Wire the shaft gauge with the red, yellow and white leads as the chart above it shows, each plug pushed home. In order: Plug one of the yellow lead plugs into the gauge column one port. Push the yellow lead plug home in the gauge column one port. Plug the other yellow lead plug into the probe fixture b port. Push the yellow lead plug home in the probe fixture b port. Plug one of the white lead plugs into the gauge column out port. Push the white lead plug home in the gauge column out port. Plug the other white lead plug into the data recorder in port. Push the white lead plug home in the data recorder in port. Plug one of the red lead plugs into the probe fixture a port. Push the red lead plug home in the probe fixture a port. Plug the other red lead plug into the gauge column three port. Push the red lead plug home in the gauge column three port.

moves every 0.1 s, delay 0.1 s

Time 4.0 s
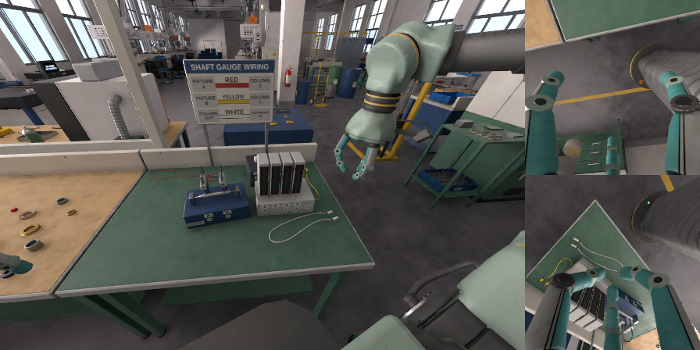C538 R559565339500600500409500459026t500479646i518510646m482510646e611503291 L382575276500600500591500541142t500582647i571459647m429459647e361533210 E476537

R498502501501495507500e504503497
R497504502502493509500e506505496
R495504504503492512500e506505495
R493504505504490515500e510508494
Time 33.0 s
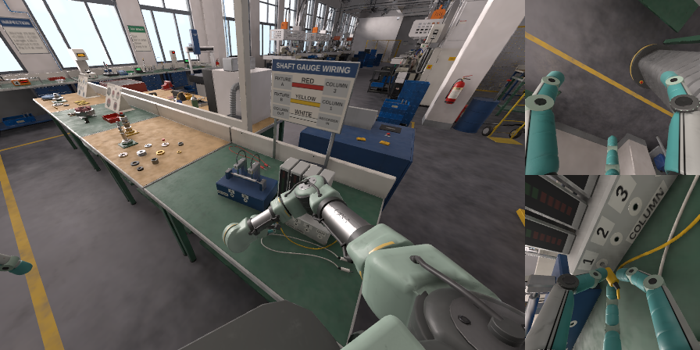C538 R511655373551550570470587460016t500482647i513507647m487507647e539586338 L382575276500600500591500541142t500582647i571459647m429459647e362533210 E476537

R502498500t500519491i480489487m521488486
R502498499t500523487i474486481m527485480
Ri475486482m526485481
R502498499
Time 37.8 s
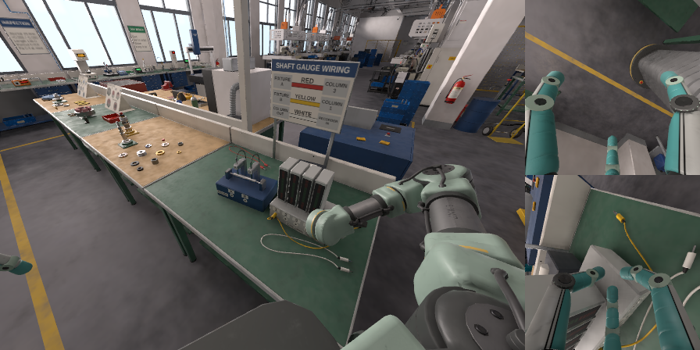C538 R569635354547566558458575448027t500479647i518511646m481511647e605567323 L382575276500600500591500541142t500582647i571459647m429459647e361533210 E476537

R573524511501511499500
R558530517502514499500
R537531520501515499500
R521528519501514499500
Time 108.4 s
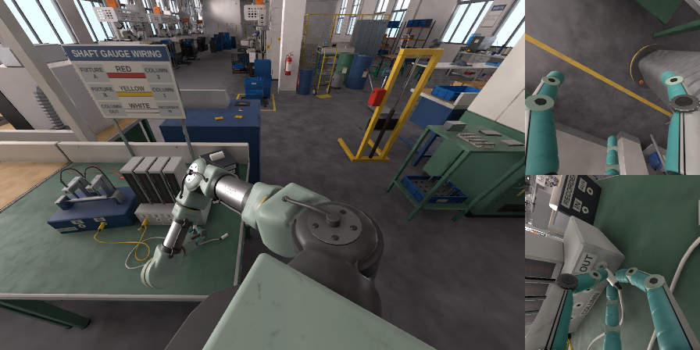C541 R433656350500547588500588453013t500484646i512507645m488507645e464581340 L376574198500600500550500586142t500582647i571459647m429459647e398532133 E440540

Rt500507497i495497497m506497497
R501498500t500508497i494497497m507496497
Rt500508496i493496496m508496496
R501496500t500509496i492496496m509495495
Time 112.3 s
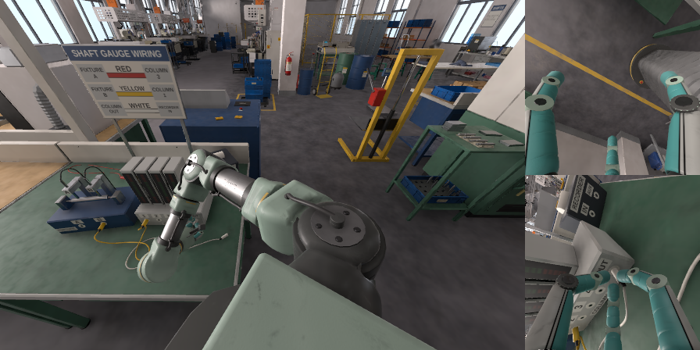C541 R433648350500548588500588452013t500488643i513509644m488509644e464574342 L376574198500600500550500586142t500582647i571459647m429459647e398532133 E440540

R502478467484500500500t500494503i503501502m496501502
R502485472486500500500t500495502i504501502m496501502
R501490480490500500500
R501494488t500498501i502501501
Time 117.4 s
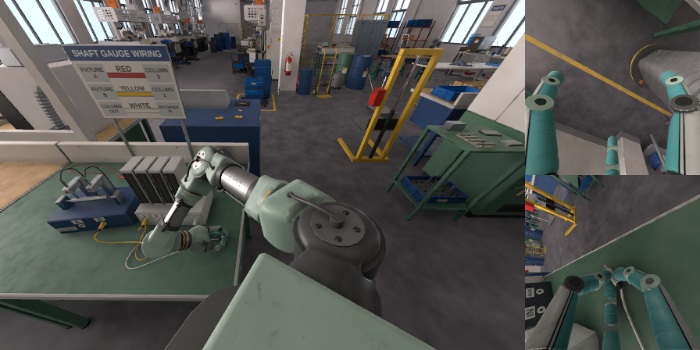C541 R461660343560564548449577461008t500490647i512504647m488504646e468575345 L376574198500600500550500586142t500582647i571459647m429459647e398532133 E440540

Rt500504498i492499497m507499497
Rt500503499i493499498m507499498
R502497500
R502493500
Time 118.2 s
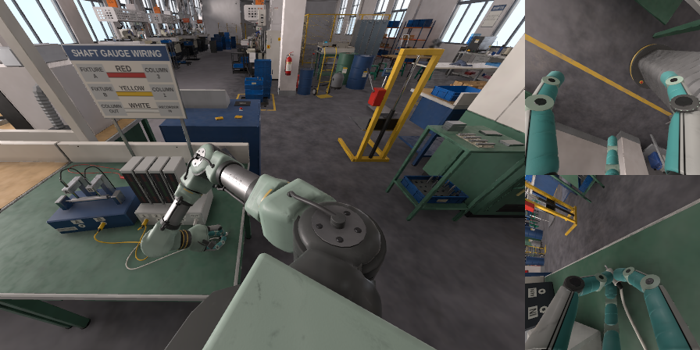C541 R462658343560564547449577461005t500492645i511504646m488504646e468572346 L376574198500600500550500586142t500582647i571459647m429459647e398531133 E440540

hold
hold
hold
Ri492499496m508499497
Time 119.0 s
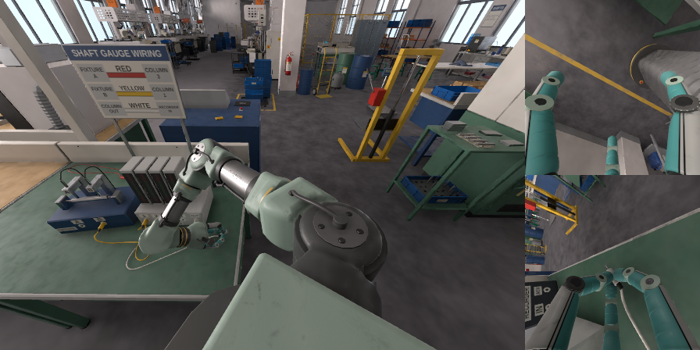C541 R462655343560564548450577460005t500493645i511504646m488504646e468570346 L376574198500600500550500586142t500582647i571459647m429459647e398532133 E440540

R530494529500473500500t500499500e538501526
R532494535500468500500
R530495539500466500500e559506532
R525495542500465500500t500501499i494499497m506499497e570513531
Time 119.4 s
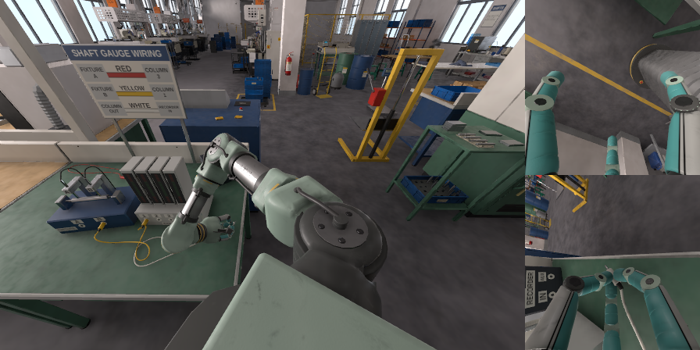C541 R470653353544564563463577448006t500492645i511504646m488504646e478569353 L376574198500600500550500586142t500582647i571459647m429459647e398532133 E440540

R519495544500465500500t500502499
R514495545501465500500
R509495546501464501500e583508519
R505495547501464501500e583503514
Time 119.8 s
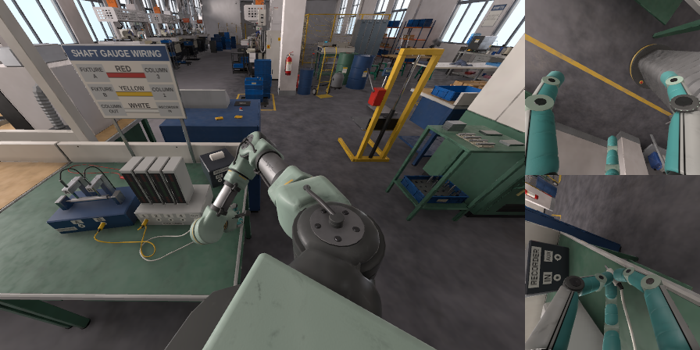C541 R474653366519565574484576437005t500493644i511504646m488504646e499572362 L375574198500600500550500586142t500582647i571459647m429459647e397532133 E440540

R501496547501464501500i493499497e580496510
R495495548501464501500e574492505
R490495548502464501500e564487502
R483495549502464500500
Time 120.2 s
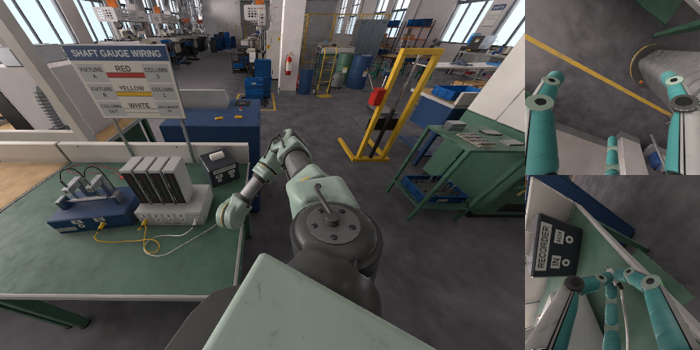C541 R473652380492564576507577436005t500493644i511504646m488505646e523572366 L375574198500600500550500586142t500582647i571459647m429459647e397531133 E440540

R478496548501466500500m507499497
R472497547501470500500e526492498
R468498545500476501500e511496499
R467498540500482501500e495498501
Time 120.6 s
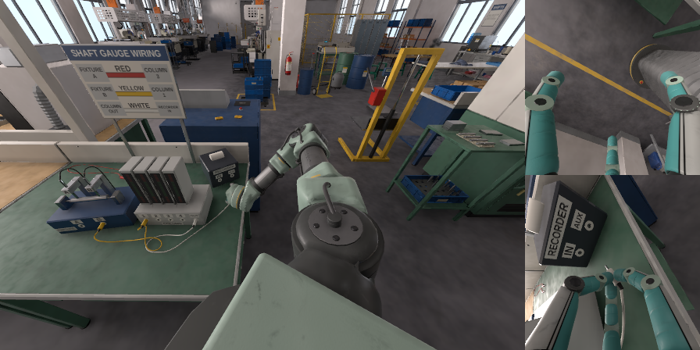C541 R466651394467563570527577443005t500493644i511504646m488505646e537568366 L375574198500600500550500586142t500582647i571459647m429459647e397531133 E440540

R469499534500488501500e486499502
R473498526500492501500e483500502
R479498519e483499502
R487498511e487500501
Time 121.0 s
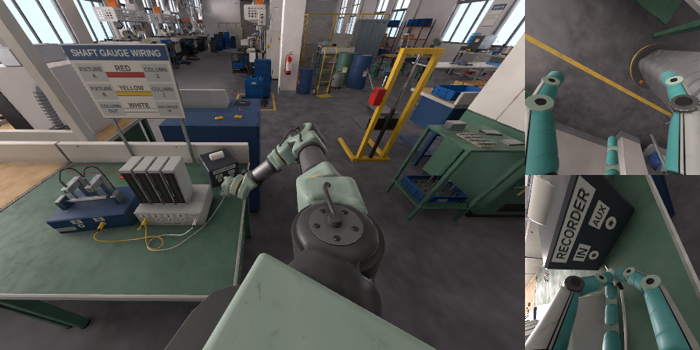C541 R457651405458563565534578447005t500493644i511504646m488505646e536567366 L375574198500600500550500586142t500582647i571459647m429459647e397531133 E440540

R494498506
R498498502500499500500
hold
hold
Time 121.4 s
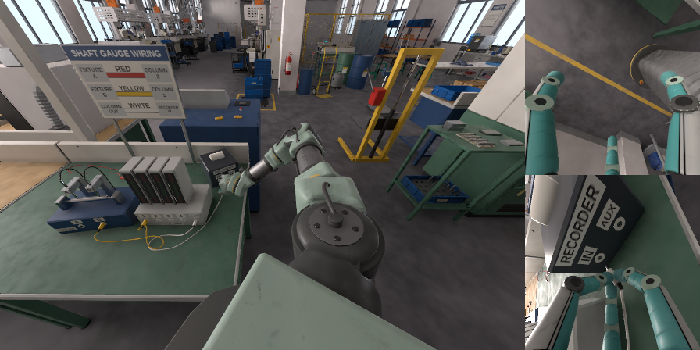C541 R455651407457563565535578448005t500493644i511504646m488505646e533567366 L375574198500600500550500586142t500582647i571459647m429459647e397532132 E440540

hold
R500499498
hold
hold
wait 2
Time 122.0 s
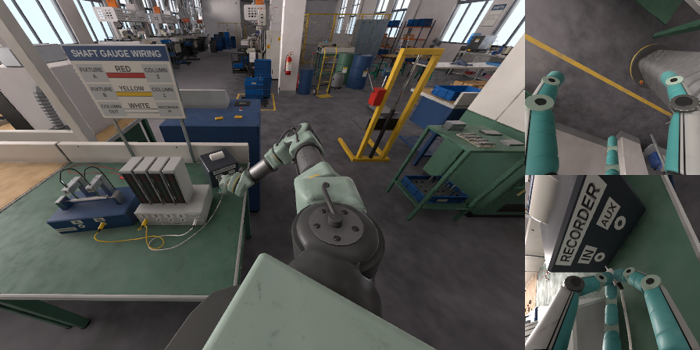C541 R454651407457563564535578448005t500493644i511504646m488505646e533567366 L375574198500600500550500586142t500582647i571459647m429459647e397532132 E440540

hold
hold
R500498498
R500498497
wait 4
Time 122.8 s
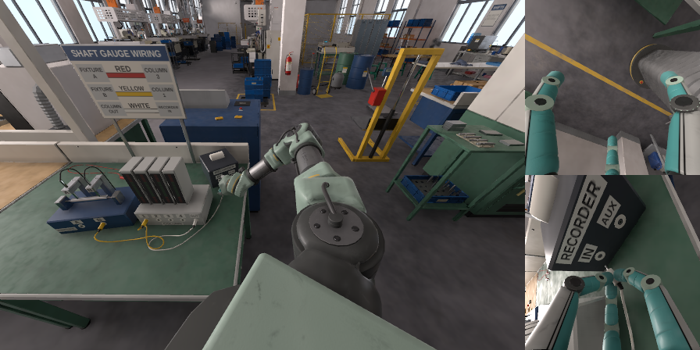C541 R454651406457563564535578448005t500493644i511504646m488505646e533567366 L375574198500600500550500586142t500582647i571459647m429459647e397532133 E440540

R499498503501501501500
R498498506
R496498510
R495499511
R495499510
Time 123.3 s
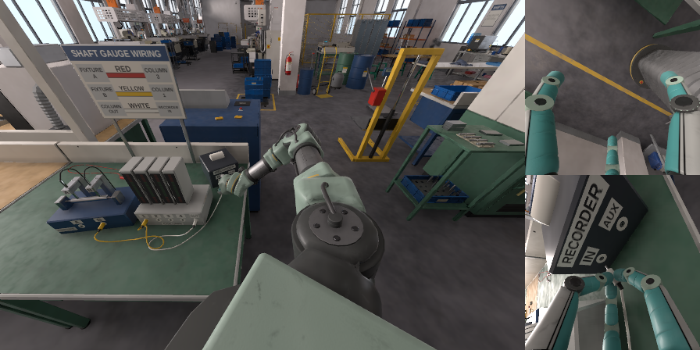C541 R453651408457562565534578448005t500493644i511504646m488505646e532568366 L375574198500600500550500586142t500582647i571459647m429459647e397532133 E440540

R496499509
R496499507
R496499505
R496499504
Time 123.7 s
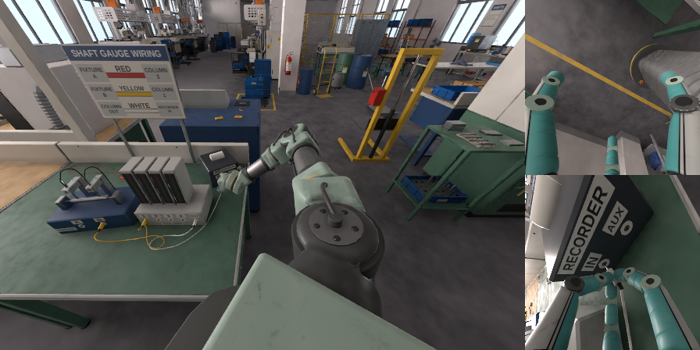C541 R452651411457562565534578448005t500493644i511504646m488505646e530568366 L375574198500600500550500586142t500582647i571459647m429459647e397532132 E440540

R497499504
R498498504
R499498504
hold
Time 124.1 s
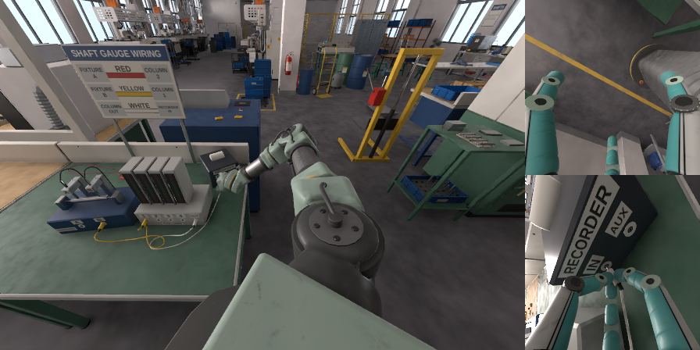C541 R451652412457562565534578448005t500493644i511504646m488505646e529568366 L375574198500600500550500586142t500582647i571459647m429459647e397532132 E440540

hold
hold
hold
Rt500497501i497500498m504500498
Rt500492502i502503500m499502500
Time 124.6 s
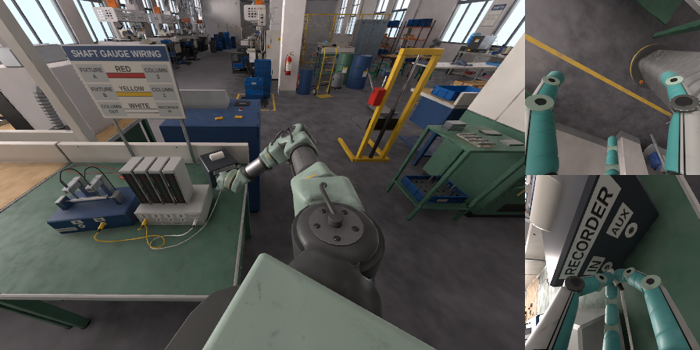C541 R450651413457562565534578448005t500493644i511505646m488505646e529568367 L375574198500600500550500586142t500582647i571459647m429459647e397532133 E440540

Rt500489502i505505500m496504500
Rt500491502i505504501m496504501
Ri504503501
Rt500498500i502501501
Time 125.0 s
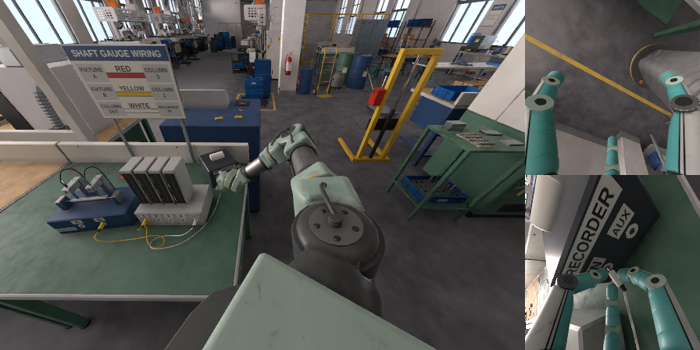C541 R450651413457562565534578448019t500483647i515509646m485509646e529568366 L375574198500600500550500586142t500582647i571459647m429459647e397532132 E440540

hold
R501498498
hold
R501498499501500501500
R501502499505501503500
R502508498510502506500
R502512496513503508500
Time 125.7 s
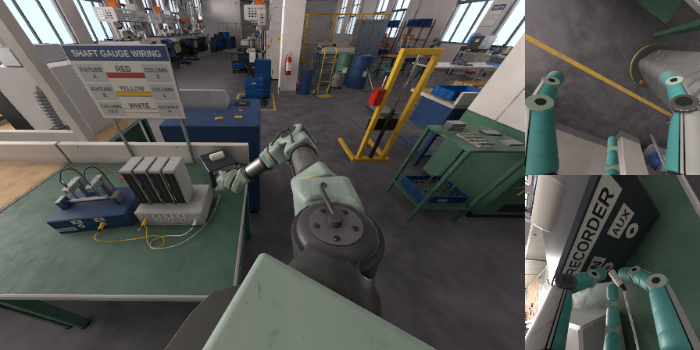C541 R450651413456561566534579449021t500482646i516509647m484509647e529569366 L375574198500600500550500586142t500582647i571459647m429459647e397532132 E440540

R502513496513504509500
R501509496510503507500
hold
hold
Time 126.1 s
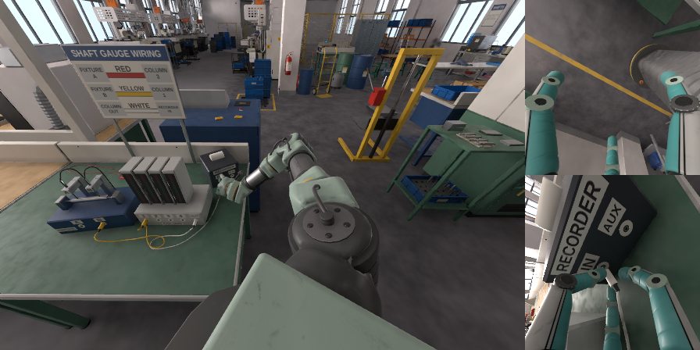C541 R451655413455549574526587458022t500481646i516509647m484509647e527576365 L375574198500600500550500586142t500582647i571459647m429459647e397532132 E440540

Ri496498500m504498500
R500498499t500505498i493496497m507496497
Rt500506498i493496496m508495496
Rt500507498i494496497
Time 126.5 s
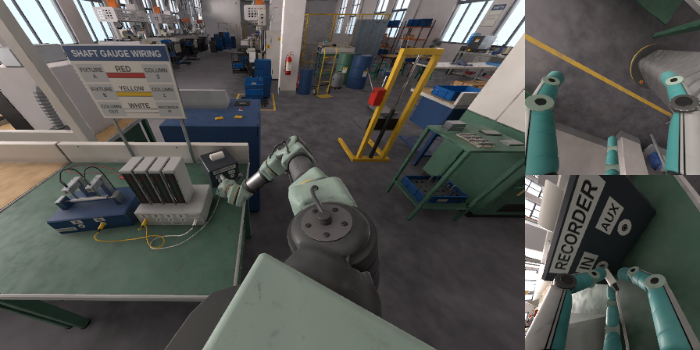C541 R451655412454547576524588460018t500482646i514508647m486508647e527577365 L375574198500600500550500586142t500582647i571459647m429459647e397532133 E440540

Ri496498498m505497497
R501498499t500506498i495497498m506496497
R501497499t500507497i494497497m507495496
R501496500t500508497i493496497m508495496
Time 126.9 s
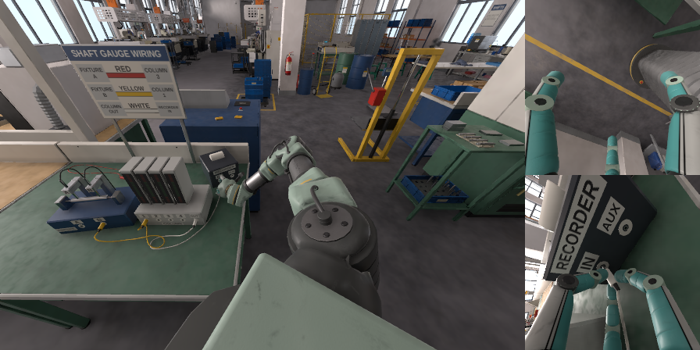C541 R451655412454546576524589460012t500484646i510506645m489507645e527577365 L375574198500600500550500586142t500582647i571459647m429459647e397532133 E440540

R500494500t500509496i492496496m509494495
R500494500t500510495i491495495m510494494
R500493500i491494494m511493493
Rt500510495i490493494m512493493
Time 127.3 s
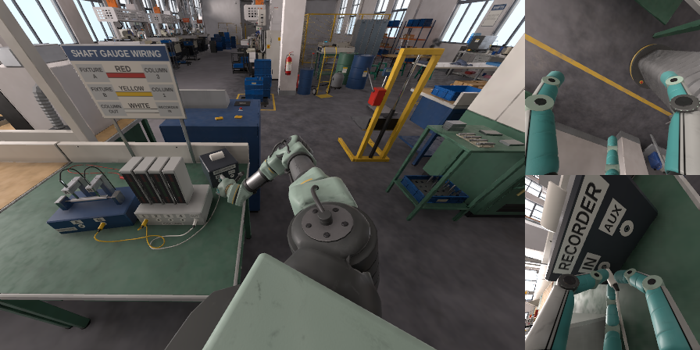C541 R451654412454547576524588460010t500486646i510506644m489507645e527577365 L375574198500600500550500586142t500582647i571459647m429459647e397532133 E440540

Rt500510495i488493493m513492492
Rt500511495i487493493m514492492
Rt500512494i486492492m515491491
hold
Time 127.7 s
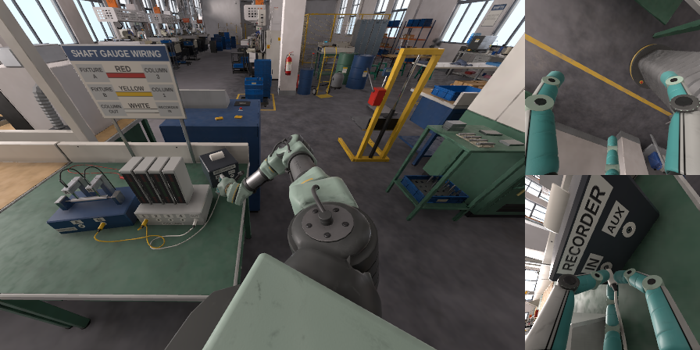C541 R450653413454547576524588460008t500487645i509505644m490506644e528576365 L375574198500600500550500586142t500582647i571459647m429459647e397532133 E440540

hold
R499500503
R497500506
R495501509t500514492i484490489m518489488
R494500511t500516491i481489487m520488486
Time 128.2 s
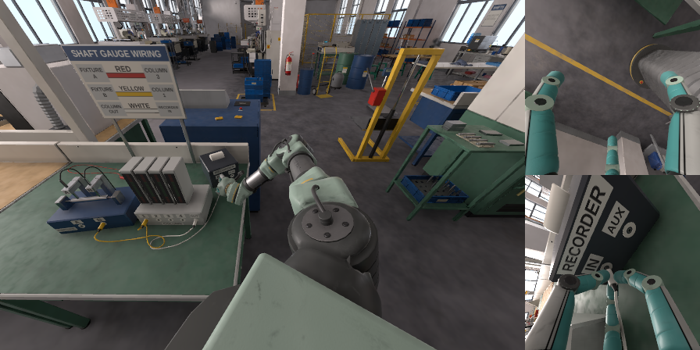C541 R450653413454547576524588460008t500487645i509506644m490506645e527576365 L375574198500600500550500586142t500582647i571459647m429459647e397532133 E440540

R493501511t500517491i480488486m522487485
R493500511t500517491i479487485m522486484
R494501511
R495501509
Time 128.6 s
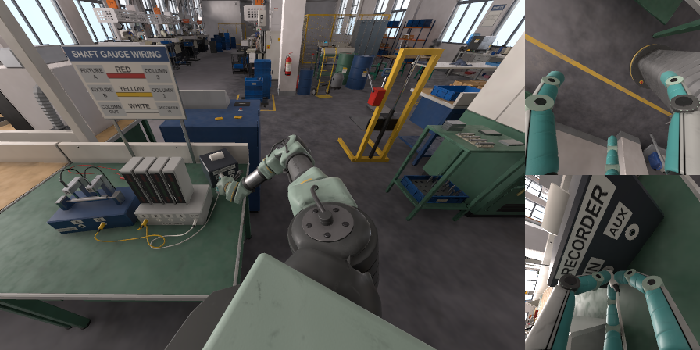C541 R449654416454547576524588460007t500489644i509506644m490507644e525577366 L375574198500600500550500586142t500582647i571459647m429459647e397532133 E440540

R495501508
R496502508
R498501504
R501501500t500515491i480486485
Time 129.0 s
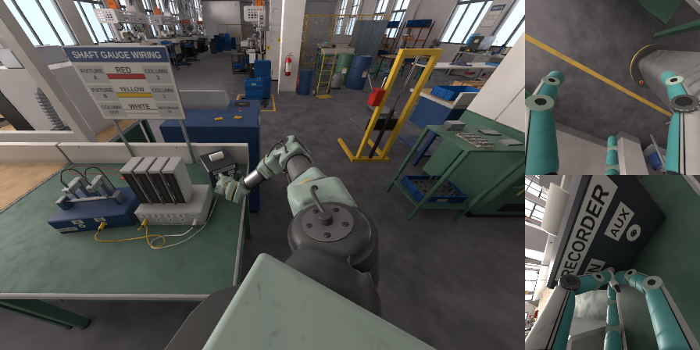C541 R448654417454547576524588460007t500489644i509507644m490508644e524577366 L375574198500600500550500586142t500582647i571459647m429459647e396532134 E440540

R502500498t500510495i486490490m515489490
R502500497t500499500i498497498m503497498
R502499497t500492502i507503502m493502502
R501498497t500491502i509504502m492503502
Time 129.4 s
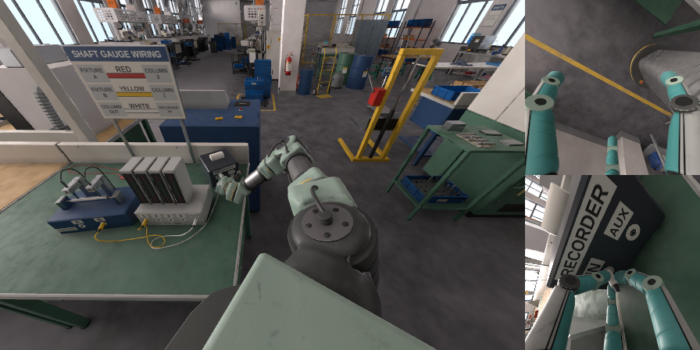C541 R449654416454546576524589460008t500488644i509506644m490507645e526577365 L375574198500600500550500586142t500582647i571459647m429459647e396532133 E440540

R501493497t500492502i509505502m491504502
R502487497t500496501i505503501m496502501
R504480495t500499501i501501501
R506476492t500501500
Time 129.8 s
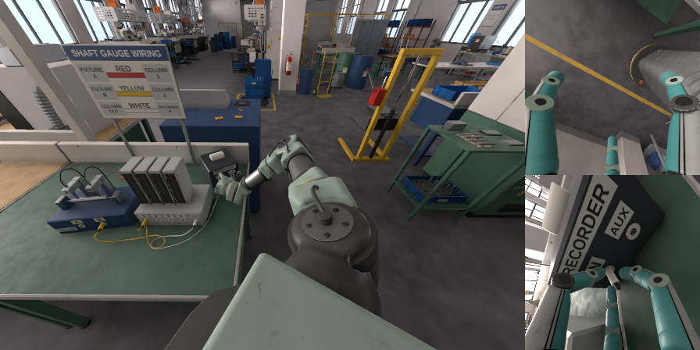C541 R449653414454547576524588460025t500479646i518510646m482510647e527576365 L375574198500600500550500586142t500582647i571459647m429459647e397532132 E440540

R509473485496500498500e516480503
R513471479492500495500e520474503
R517474473488500493500e523473502
R518478470486499492500e522475501
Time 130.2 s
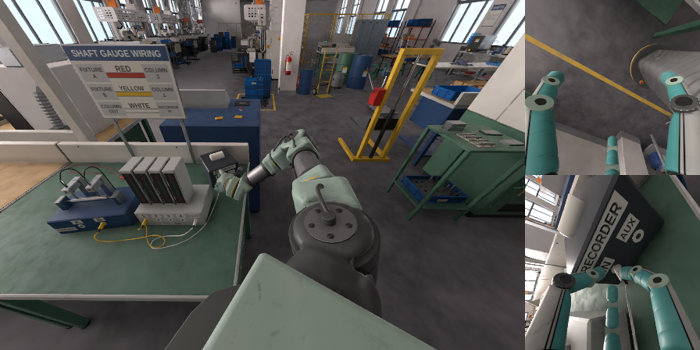C541 R451646411455549575525587458025t500480646i518511647m482510647e532571366 L375574198500600500550500586142t500582647i571459647m429459647e397532132 E440540

R516485474488499493500
R512490480491499494500
R507494488494500496500
hold
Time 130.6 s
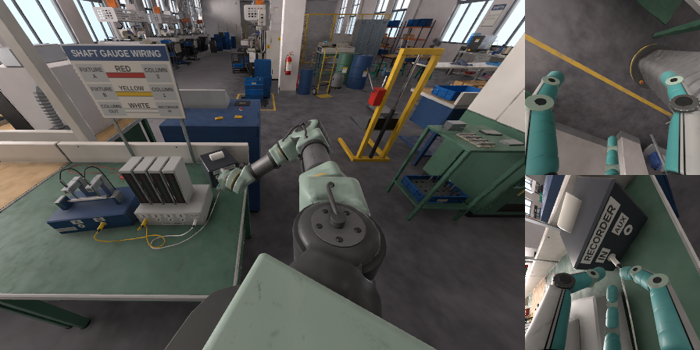C541 R456641403459561567532579447025t500480646i518510647m482510647e538564366 L375574198500600500550500586142t500582647i571459647m429459647e397531133 E440540

hold
hold
hold
hold
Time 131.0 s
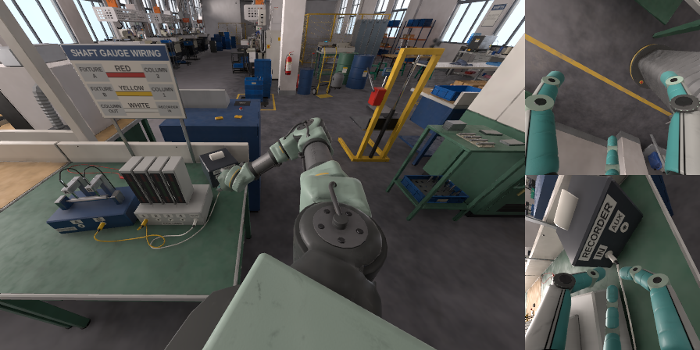C541 R457640402460564565533577445025t500480646i518510647m482510647e539563366 L375574198500600500550500586142t500582647i571459647m429459647e397531133 E440540

R503496504497505500500t500491500i507504500m493504500
R505493510492511500500t500483500i515508500m486508500
R508488518486519500500t500476500i521512500m479512500
R509484524481525501500t500474500i524514500m476514500
R511481528477529503500t500476500i523513499m477513500
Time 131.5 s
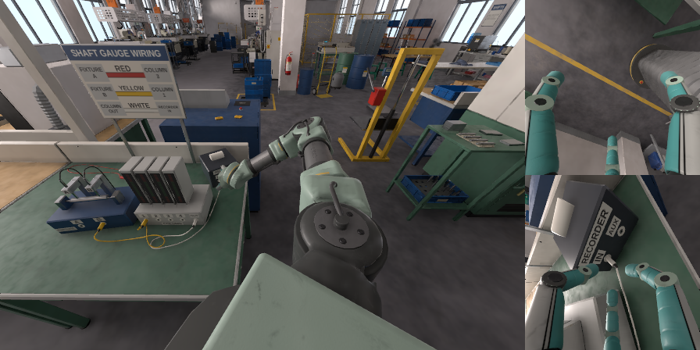C541 R458639404466568565528573438053t500465647i529517647m471517647e539562366 L375574198500600500550500586142t500582647i571459647m429459647e397531133 E440540

R512479530475530505500
R514479530474530508500
R514478531475530510500t500497500
R516478531475530512500i501501500
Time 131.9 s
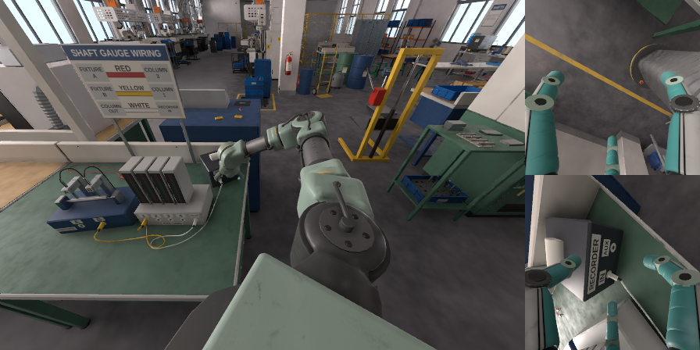C541 R461635412479580557508559420100t500442647i550529647m450528647e537558366 L375574198500600500550500586142t500582647i571459647m429459647e397531133 E440540

R516477532476530514500
R517478532477529517500
R517478533479529519500
R518478533481529521500
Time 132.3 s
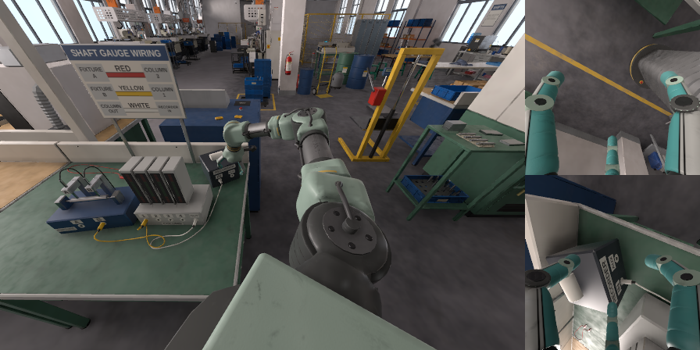C541 R467628422483591538471532410104t500440647i552530646m448529647e536555366 L375574198500600500550500586142t500582647i571459647m429459647e397531132 E440540

R519478533483528523500
R520477533486528525500
R520477533489528527500
R521477533492528528500
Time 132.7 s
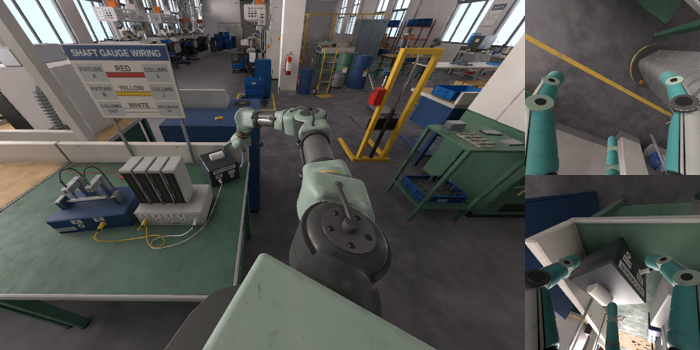C541 R472623432472592527441505420104t500440647i552530646m448529647e537556366 L375574198500600500550500586142t500582647i571459647m429459647e397531132 E440540

R521477533495527529500
R521477533498527530500
R521477533501526530500
R520478530504524528500
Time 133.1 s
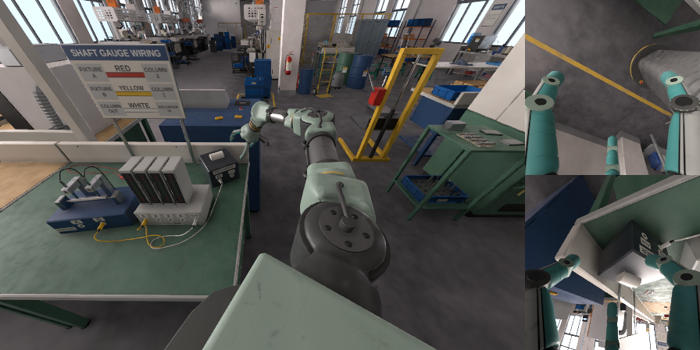C541 R477616442454583531423480440104t500440647i552530646m448529647e542557365 L375574198500600500550500586142t500582647i571459647m429459647e397531132 E440540

R518479527506521524500
R514482522507517519500
R510485517507513514500
R507491510505509509500
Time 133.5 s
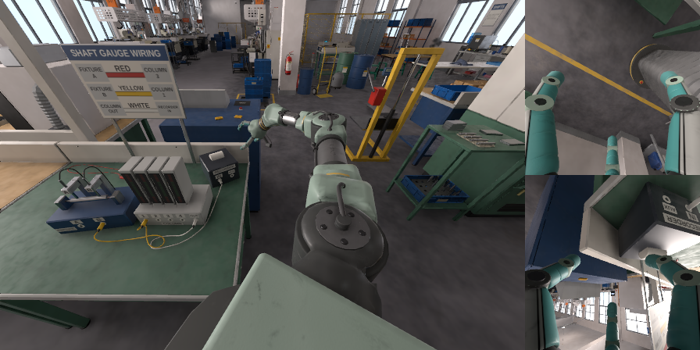C541 R481611451443569545419462456104t500440647i552530646m448529647e550558363 L375574198500600500550500586142t500582647i571459647m429459647e397531132 E440540

hold
hold
hold
hold
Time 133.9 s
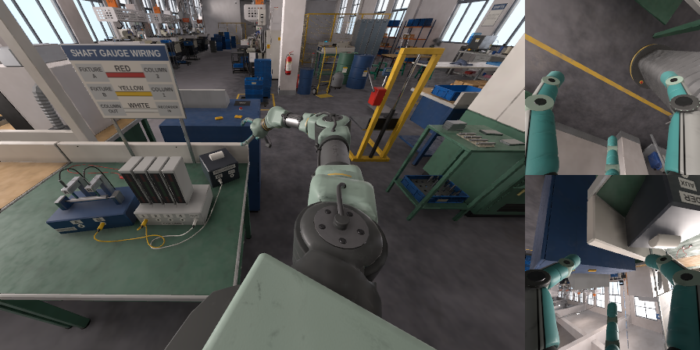C541 R483608455442561553419456462104t500440647i552530646m448529647e552559363 L375574198500600500550500586142t500582647i571459647m429459647e397531132 E440540

hold
hold
hold
R500497497
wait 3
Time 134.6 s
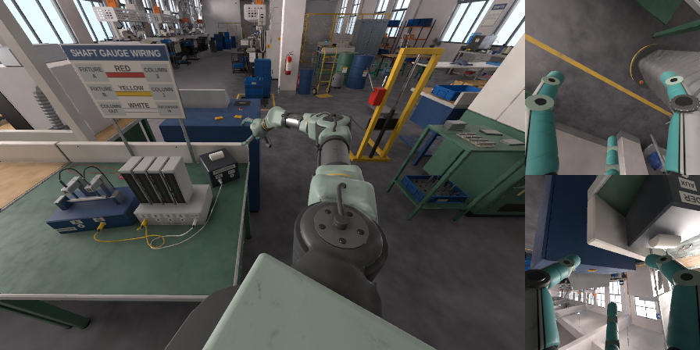C541 R483608455442561554419456462104t500440647i552530646m448529647e552559363 L375574198500600500550500586142t500582647i571459647m429459647e397531132 E440540

hold
R500499499 L501501498
R500504499e496503501 L501505498e499505501
R500511499e496510501 L501512498e499513502
R500520498e497520501 L500521499e499522502
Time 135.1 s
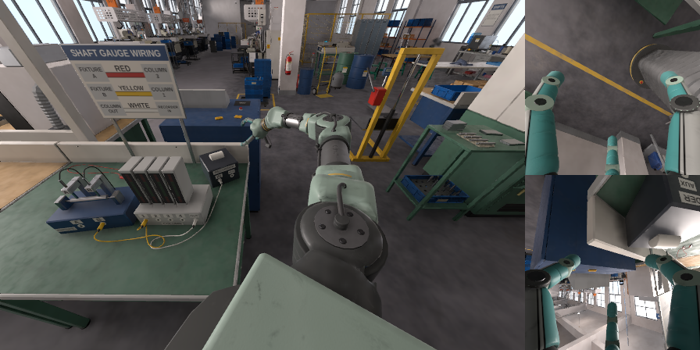C541 R483608455442561554419456462104t500440647i552530646m448529647e552559363 L375574198500600500550500586142t500582647i571459647m429459647e397532132 E440540

R500528498e497529501 L500529499e499530502
R500534498e497535501 L500536499e498535501
R500535499e496534501 L500536499e498534501
R501531499e496532501 L501533498e499532501
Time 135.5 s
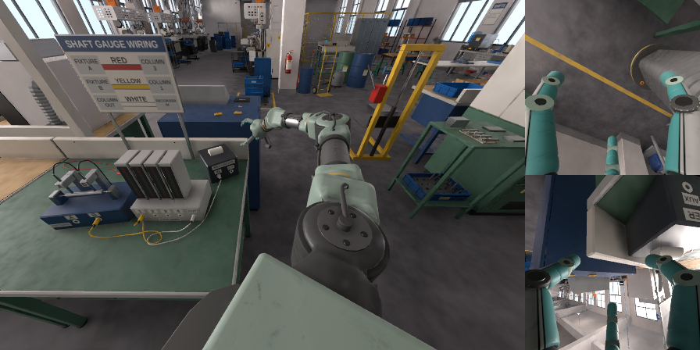C541 R483609455442561554419456462104t500440647i552530646m448529647e552557363 L375575198500600500550500586142t500582647i571459647m429459647e397530132 E440540

R501530498e497531501 L501532498e499531501
R501527498e498530501 L501529498e499530501
R501526498e498529501 L501527498e499529502
R500527498e497530501 L500528498e499529502
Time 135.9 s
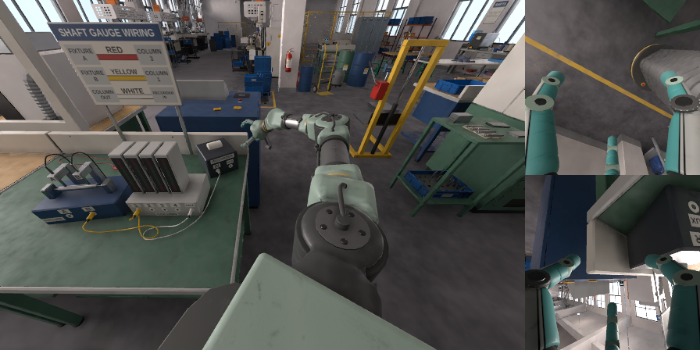C541 R483610455442561554419456462104t500440647i552530646m448529647e552558363 L375576198500600500550500586142t500582647i571459647m429459647e397531132 E440540

R500528498e497530501 L500528498e499529502
R500527499e497530501 L500529499e499529502
R500527499e497530501 L501528499e499529502
R500527499e497531501 L501528499e499530502
